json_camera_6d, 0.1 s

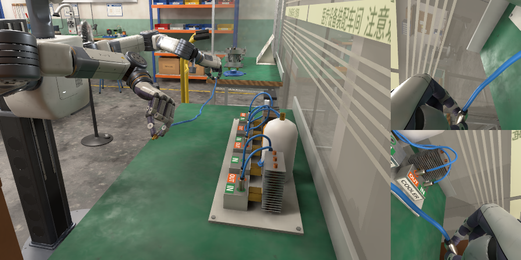R -98 5 759, -7 96 -25, 89 -6 -45, 3, tips 15 35 123, 16 60 124, 6 45 62, -10 43 56, -22 42 51. L 96 -252 1376, 20 50 84, -97 20 12, 2, tips 15 -34 124, 16 -58 126, 7 -45 63, -10 -43 55, -22 -42 51. Base. Camera 1278, 0 -92 -38
{"right": {"position": [-0.098, 0.005, 0.759], "rotation": [0.450, 0.256, 0.855, 0.890, -0.056, -0.452], "gripper": 0.003, "thumb": [0.015, 0.035, 0.123], "index": [0.016, 0.060, 0.124], "middle": [0.006, 0.045, 0.062], "ring": [-0.010, 0.043, 0.056], "little": [-0.022, 0.042, 0.051]}, "left": {"position": [0.096, -0.252, 1.376], "rotation": [0.108, 0.840, -0.532, -0.973, 0.198, 0.115], "gripper": 0.002, "thumb": [0.015, -0.034, 0.124], "index": [0.016, -0.058, 0.126], "middle": [0.007, -0.045, 0.063], "ring": [-0.010, -0.043, 0.055], "little": [-0.022, -0.042, 0.051]}, "base": [0.000, 0.000, 0.000]}

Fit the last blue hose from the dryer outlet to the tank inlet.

{"right": {"position": [-0.047, -0.014, 0.741], "rotation": [0.557, 0.199, 0.807, 0.828, -0.058, -0.557], "gripper": 0.000, "thumb": [0.017, 0.046, 0.120], "index": [0.017, 0.050, 0.121], "middle": [0.006, 0.045, 0.062], "ring": [-0.010, 0.044, 0.056], "little": [-0.022, 0.042, 0.051]}, "left": {"position": [0.130, -0.268, 1.351], "rotation": [0.236, 0.783, -0.576, -0.957, 0.289, 0.001], "gripper": 0.000, "thumb": [0.017, -0.048, 0.119], "index": [0.018, -0.044, 0.121], "middle": [0.007, -0.045, 0.063], "ring": [-0.011, -0.043, 0.055], "little": [-0.021, -0.042, 0.051]}, "base": [0.000, 0.000, 0.000]}
